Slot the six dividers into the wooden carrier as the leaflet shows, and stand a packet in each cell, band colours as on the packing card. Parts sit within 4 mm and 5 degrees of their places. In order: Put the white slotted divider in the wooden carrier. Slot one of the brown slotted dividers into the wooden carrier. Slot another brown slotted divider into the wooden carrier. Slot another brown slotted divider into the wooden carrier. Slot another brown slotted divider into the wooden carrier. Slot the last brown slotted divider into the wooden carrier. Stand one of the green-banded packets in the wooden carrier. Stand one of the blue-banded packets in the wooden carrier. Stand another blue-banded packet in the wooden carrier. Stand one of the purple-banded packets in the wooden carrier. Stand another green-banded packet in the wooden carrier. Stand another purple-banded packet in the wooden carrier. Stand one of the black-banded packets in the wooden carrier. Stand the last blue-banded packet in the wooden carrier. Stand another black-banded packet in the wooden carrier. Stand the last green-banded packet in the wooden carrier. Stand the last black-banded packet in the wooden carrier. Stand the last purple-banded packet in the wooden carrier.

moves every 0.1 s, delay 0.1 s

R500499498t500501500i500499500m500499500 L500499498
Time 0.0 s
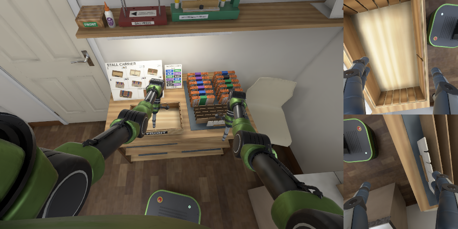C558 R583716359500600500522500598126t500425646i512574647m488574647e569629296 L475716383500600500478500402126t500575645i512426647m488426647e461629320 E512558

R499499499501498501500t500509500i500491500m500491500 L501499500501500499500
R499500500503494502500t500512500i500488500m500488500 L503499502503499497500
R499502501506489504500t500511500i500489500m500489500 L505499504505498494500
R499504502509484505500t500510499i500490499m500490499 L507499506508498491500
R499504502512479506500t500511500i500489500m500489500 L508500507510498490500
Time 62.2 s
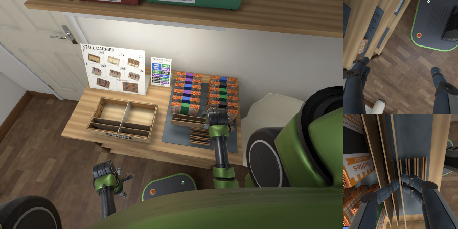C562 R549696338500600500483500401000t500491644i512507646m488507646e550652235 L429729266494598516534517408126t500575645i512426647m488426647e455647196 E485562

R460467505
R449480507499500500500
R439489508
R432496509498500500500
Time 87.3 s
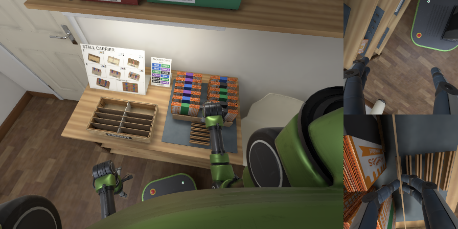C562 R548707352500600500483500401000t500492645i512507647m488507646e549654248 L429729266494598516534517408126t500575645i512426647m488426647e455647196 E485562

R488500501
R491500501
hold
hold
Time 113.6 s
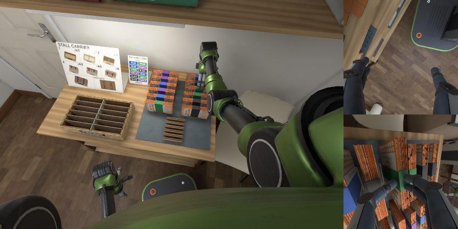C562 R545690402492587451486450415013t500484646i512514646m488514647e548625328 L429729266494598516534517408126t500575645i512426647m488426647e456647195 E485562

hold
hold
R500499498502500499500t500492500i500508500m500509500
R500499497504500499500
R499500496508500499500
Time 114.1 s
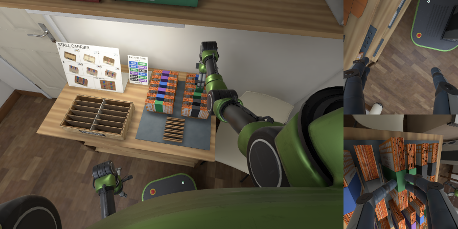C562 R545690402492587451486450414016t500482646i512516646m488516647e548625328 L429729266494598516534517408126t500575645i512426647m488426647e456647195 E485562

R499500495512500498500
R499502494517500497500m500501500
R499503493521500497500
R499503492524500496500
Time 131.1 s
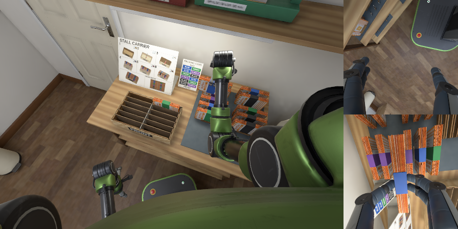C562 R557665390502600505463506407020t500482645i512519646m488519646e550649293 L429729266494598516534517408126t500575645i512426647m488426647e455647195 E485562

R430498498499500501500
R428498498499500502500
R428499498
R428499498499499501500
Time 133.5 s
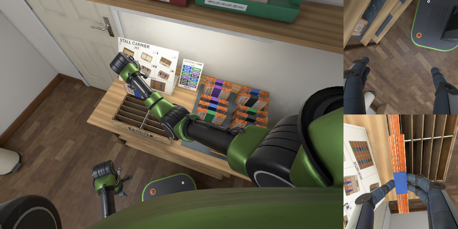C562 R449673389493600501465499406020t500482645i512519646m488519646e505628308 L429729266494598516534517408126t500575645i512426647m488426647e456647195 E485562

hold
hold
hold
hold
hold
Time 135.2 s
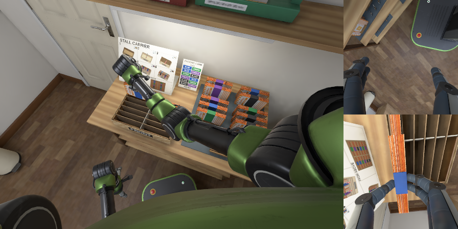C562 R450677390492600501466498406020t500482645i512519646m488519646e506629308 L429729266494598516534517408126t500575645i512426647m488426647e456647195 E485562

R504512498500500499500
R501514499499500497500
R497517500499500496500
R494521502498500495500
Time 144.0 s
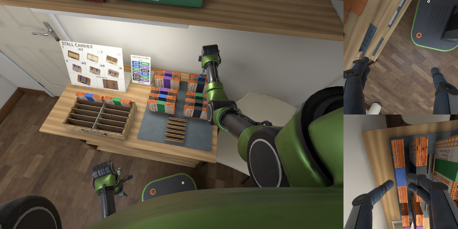C562 R551688425500600500481500402030t500476645i512523646m488523647e548632321 L429729266494598516534517408126t500575645i512426647m488426647e456647195 E485562

hold
hold
R500507499500499500500
R500515499
R500521499
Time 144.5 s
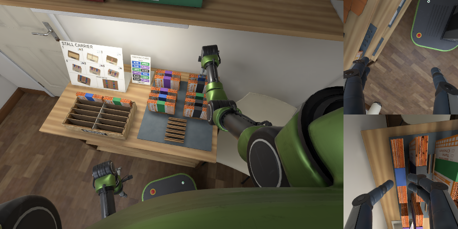C562 R551690425500600500482500402030t500476645i512523646m488523647e548632321 L429729266494598516534517408126t500575645i512426647m488426647e456647195 E485562

R500521499500499500500
R500515499
hold
hold
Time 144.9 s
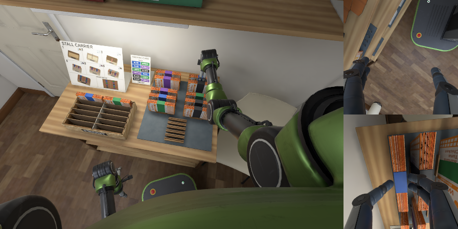C562 R551696425500600500482500402030t500476645i512523646m488523647e548632322 L429729266494598516534517408126t500575645i512426647m488426647e456647195 E485562

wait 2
Rm500501500
Rt500504500i500496500m500496500
Rt500505500m500495500
Rt500505500i500496500m500495500
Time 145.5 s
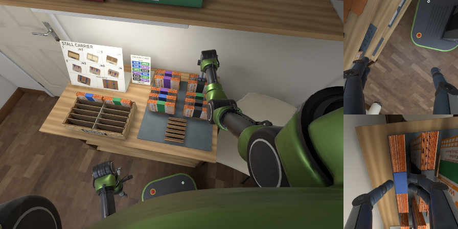C562 R551696425500600500483500402028t500477645i512522646m488522647e549632322 L429729266494598516534517408126t500575645i512426647m488426647e456647195 E485562

Rt500505500i500496500m500495500
Rt500502499i500499499m500498499
R500500499t500506498i500496499m500495498
Rt500510496i500493498m500492497
Rt500511496i500492498m500491497
R500498499m500491497
R500491499
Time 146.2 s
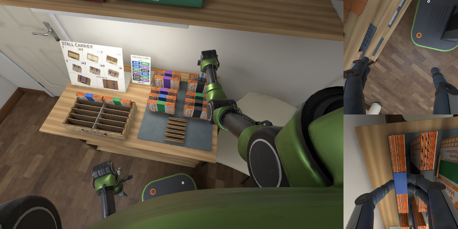C562 R551696425500600500483500402020t500481645i512519646m488518647e549632322 L429729266494598516534517408126t500575645i512426647m488426647e456647195 E485562

R500482499
R499471497502500499500i500492497
R498462494505500499500
R497452489510501498500
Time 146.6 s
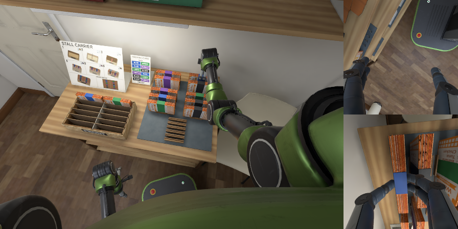C562 R551692425500600500483500402020t500481645i512519646m488518647e548632321 L429729266494598516534517408126t500575645i512426647m488426647e456647195 E485562

R496444483514502497500
R491442479516503497500
R484445476516503497500
R471458475511502498500
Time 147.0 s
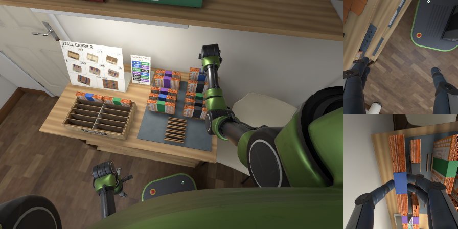C562 R550676421503599513481514403020t500481645i512519646m488518646e547639312 L429729266494598516534517408126t500575645i512426647m488426647e456647195 E485562

R458472474
R446485473501500500500
R438493473498500501500
R434496472496500501500
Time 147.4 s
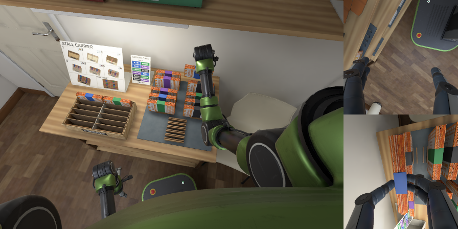C562 R541666415505597523480523405020t500481645i512519646m488518646e543644304 L429729266494598516534517408126t500575645i512426647m488426647e455647195 E485562

R432497472496500501500
R431498471495499501500
R431498471496499502500
R431498471496499502500
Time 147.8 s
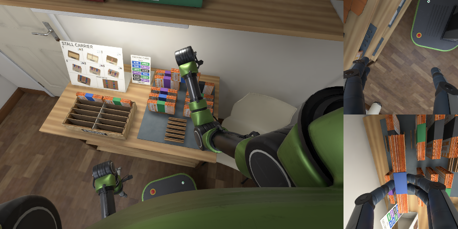C562 R517665406504598519480519404020t500481645i512519646m488518646e536644301 L429729266494598516534517408126t500575645i512426647m488426647e456647195 E485562

R431499471496500502500
R431498471495500501500
R431498471495500501500
R431498471495499501500
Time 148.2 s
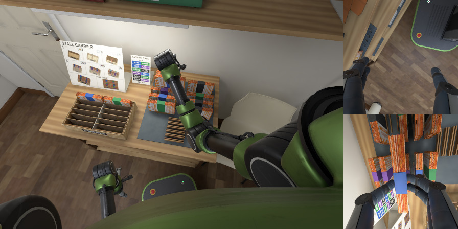C562 R495665397502599514480515403020t500481645i512519646m488518646e528643300 L429729266494598516534517408126t500575645i512426647m488426647e456647195 E485562

R431498471496499502500
R431498471496499502500
R431498471496500502500
R431498471496500502500
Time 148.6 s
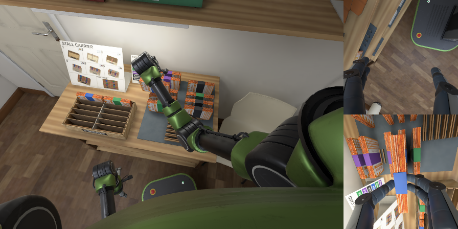C562 R473665388501600510481510402020t500481645i512519646m488518646e518640301 L429729266494598516534517408126t500575645i512426647m488426647e456647195 E485562

R431498472496500502500
R432498472496499501500
R434498472496499501500
R439498473496499501500
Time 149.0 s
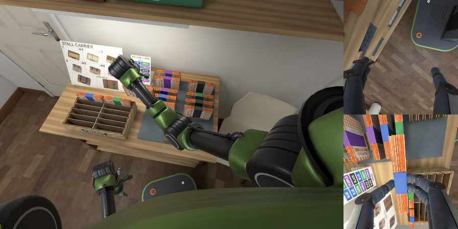C562 R450665380499600505481505402020t500481645i512519646m488518646e507634301 L429729266494598516534517408126t500575645i512426647m488426647e456647195 E485562

R446498476496500502500
R455498480
R465498485498500502500
R479498490
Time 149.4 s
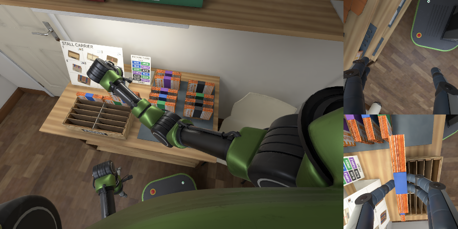C562 R432665372498600501481501402020t500481645i512519646m488518646e496626302 L430729266494598516534517408126t500575645i512426647m488426647e456647195 E485562

R490498494
hold
hold
hold
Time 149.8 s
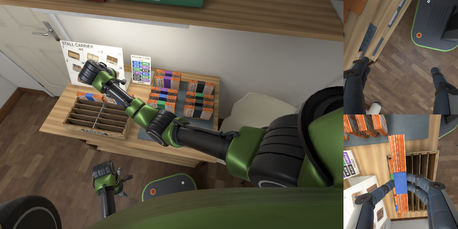C562 R426665370497600500481500402020t500481645i512519646m488518646e493624302 L430729266494598516534517408126t500575645i512426647m488426647e456647195 E485562

hold
hold
R502499500
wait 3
B500501500
B503506500
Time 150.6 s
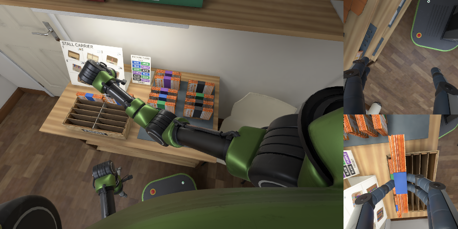C562 R426665370497600500481499402020t500481645i512519646m488518646e493624302 L430729266494598516534517408126t500575645i512426647m488426647e456647195 E485562

B508517499
B514529499
B519540499
B524549498
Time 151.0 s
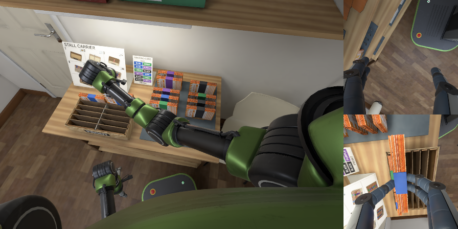C562 R425664370496600500481499402020t500481645i512519646m488518646e490624302 L428729266493598516534518408126t500575645i512426647m488426647e453647196 E485562

B526554498
B527556498
B526555498
R504497498500500500500 B524551498
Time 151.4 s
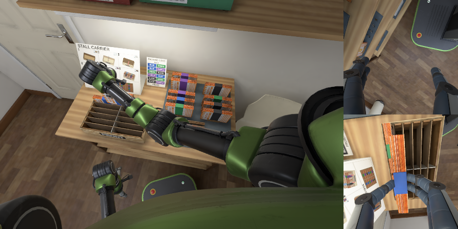C562 R427665370497600500481499402020t500481645i512519646m488518646e494623302 L430730266494599516534517408126t500575645i512426647m488426647e457647195 E485562

B521544498
B517535499
B512525499
B506513499
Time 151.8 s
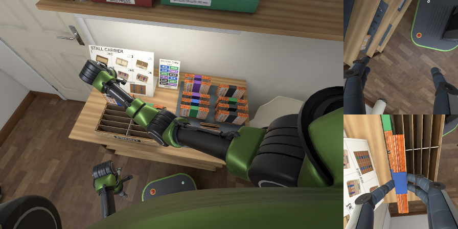C562 R427665370498600500481499402020t500481645i512519646m488518646e495624301 L431730266494599516534517408126t500575645i512426647m488426647e458647195 E485562

hold
hold
hold
hold
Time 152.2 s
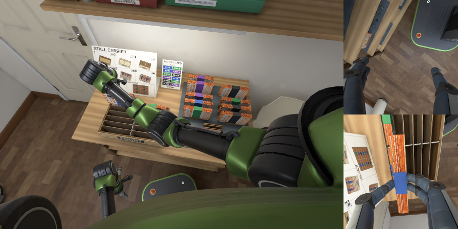C562 R427665370497600500481499402020t500481645i512519646m488518646e494624301 L430729266494598516534517408126t500575645i512426647m488426647e456647195 E485562

hold
hold
hold
hold
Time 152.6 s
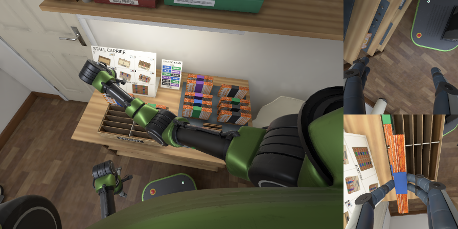C562 R426665370497600500481499402020t500481645i512519646m488518646e493623302 L429730266494598516534517408126t500575645i512426647m488426647e456647195 E485562

hold
hold
hold
hold
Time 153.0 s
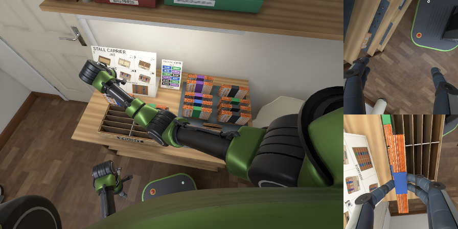C562 R426665370497600500481499402020t500481645i512519646m488518646e493624302 L429729266494598516534517408126t500575645i512426647m488426647e456647195 E485562

R496503497500499501500
R493507494500498501500
R493514493500498502500
R496518494500498503500
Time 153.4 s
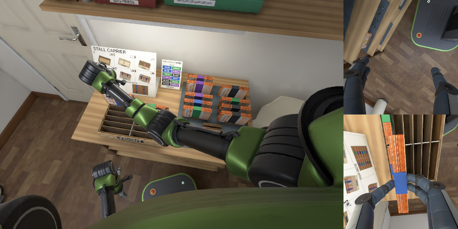C562 R426665370497600500482499402020t500481645i512519646m488518646e493624301 L430730266494598516534517408126t500575645i512426647m488426647e456647195 E485562

R500523496500499504500
R502524498500499504500
R503522499501500503500
R503518499501500502500
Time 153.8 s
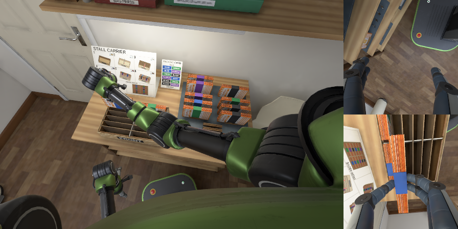C562 R424673368494600500484498401020t500481645i512519646m488518646e494626300 L430729266494598516534517408126t500575645i512426647m488426647e456647195 E485562

R504513499
R505511498
R505511498
R504511499500500499500
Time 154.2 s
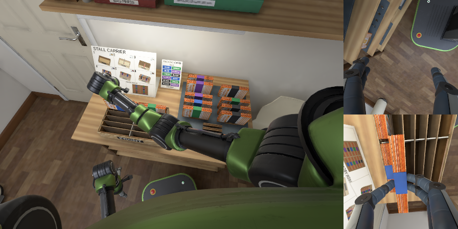C562 R425678368492600500484499401020t500481645i512519646m488518646e496628299 L430729266494598516534517408126t500575645i512426647m488426647e456647195 E485562

R499514499500500497500
R495517499500500495500
R493521497502500494500
R494525496503500494500
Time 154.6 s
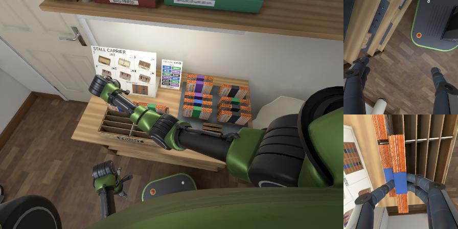C562 R424683368495600500484499401020t500481645i512519646m488518646e494626300 L429729266494598516534517408126t500575645i512426647m488426647e456647195 E485562

R496525496504500496500
R499525497
R501522497502500499500
R501518498
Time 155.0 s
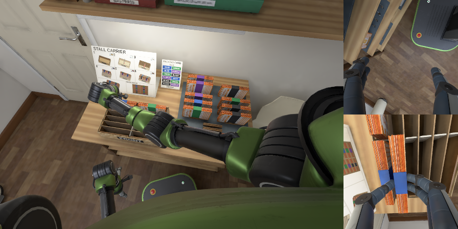C562 R423691367500600503484503401020t500481645i512519646m488518646e491623300 L430730266494598516534517408126t500575645i512426647m488426647e456647195 E485562

R501511498
R501505499
hold
hold
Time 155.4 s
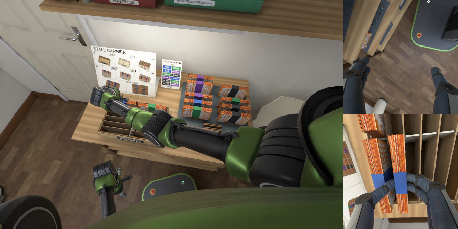C562 R423696367501600504484504401020t500481645i512519646m488518646e489621300 L430729266494598516534517408126t500575645i512426647m488426647e456647195 E485562

hold
Rt500507498i500494498m500493498
Rt500502499i500498499m500498499
R501498499t500499500i500501500m500501500
R501496499t500498500i500502500m500502500
R501492499t500497500i500503500m500503500
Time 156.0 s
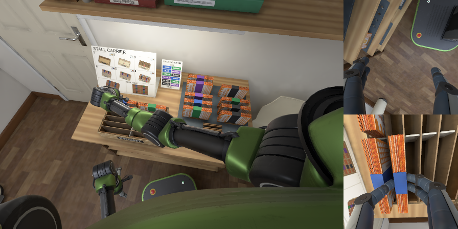C562 R423696367501600504484504401022t500480645i512519646m488519647e489621300 L430729266494598516534517408126t500575645i512426647m488426647e456647195 E485562

R502485500
R505476501
R511469503
R525473508m500501500
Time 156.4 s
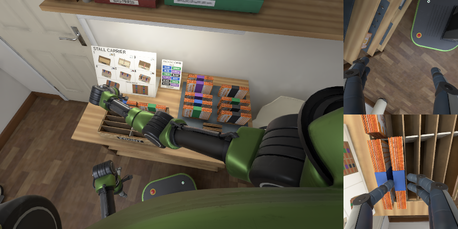C562 R423692367501600504484504401027t500477645i512522646m488522647e490623300 L430729266494598516534517408126t500575645i512426647m488426647e456647195 E485562

R540481513t500499500
R554491519
R563496523i500501500
R569498525499500500500
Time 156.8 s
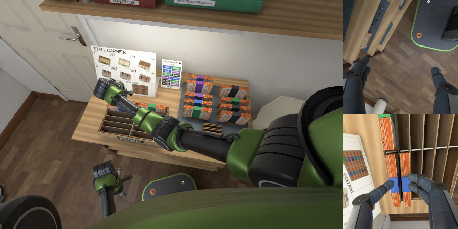C562 R433686371500600504484504401029t500477645i512522646m488522647e499630299 L430729266494598516534517408126t500575645i512426647m488426647e456647195 E485562

R571499526
R572499526
R572499526
R573499526499500500500
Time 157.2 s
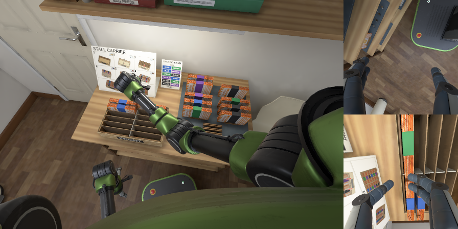C562 R455685379500600503484503401029t500476645i512523646m488523647e512638298 L429729266494598516534517408126t500575645i512426647m488426647e456647195 E485562

R573499526
R573500526
R573500526
R572499526
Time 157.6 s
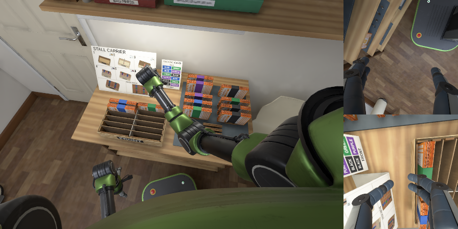C562 R477685387500600502484502401029t500476645i512523646m488523647e523643298 L429729266494598516534517408126t500575645i512426647m488426647e456647195 E485562

R572499526
R572499526499501500500
R573499526
R573499526
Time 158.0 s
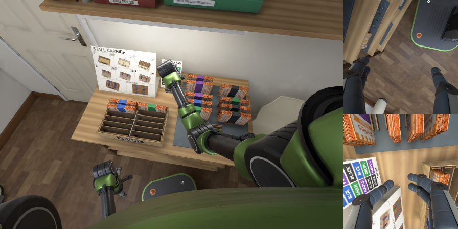C562 R500685396500600502484502401029t500476645i512523646m488523647e531644300 L429729266494598516534517408126t500575645i512426647m488426647e456647195 E485562

R572499526
R572499526
R570499526
R566500524500500499500
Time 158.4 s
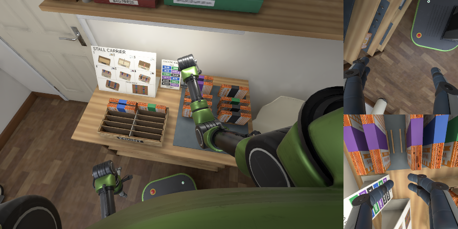C562 R523685404500600500483500401029t500476645i512523646m488523647e539644303 L429729266494598516534517408126t500575645i512426647m488426647e456647195 E485562

R558502521
R545506516500500500500
R532509511
R519508505500500500500
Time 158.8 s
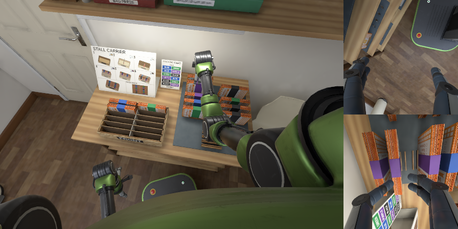C562 R542686411500600500483500401029t500476645i512523646m488523647e545641308 L429729266494598516534517408126t500575645i512426647m488426647e456647195 E485562

R509504502
hold
hold
hold
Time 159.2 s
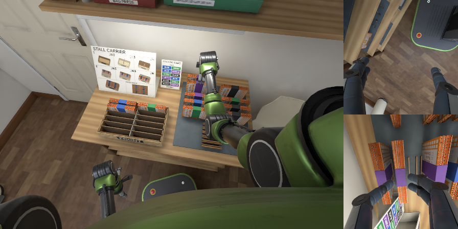C562 R547688413500600500483500401029t500476645i512523646m488523647e547641310 L429729266494598516534517408126t500575645i512426647m488426647e456647195 E485562

hold
hold
R499499499
R498499499
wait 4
